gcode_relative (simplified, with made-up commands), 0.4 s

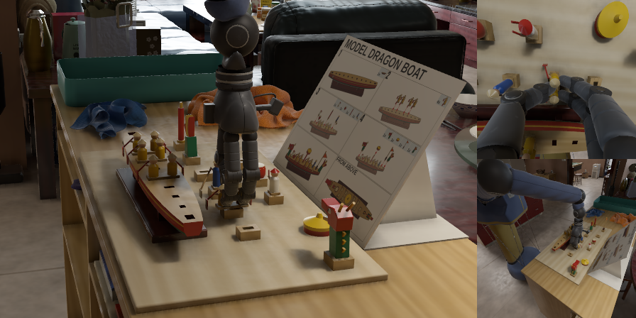R 790 -293 56, -2 -4 -100, -36 -93 4, 2, tips 0 -12 176, 15 12 178, -15 13 178. Camera 41 -1227 525, 60 73 -32, 78 -62 2

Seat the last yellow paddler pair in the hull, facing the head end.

G91 G1 X0.1 Y-0.3 Z15.9 A0.0 B0.0 C0.0 S0.0
M100 (thumb) 0.0 1.0 -0.8
M100 (index) 0.0 -1.1 -0.4
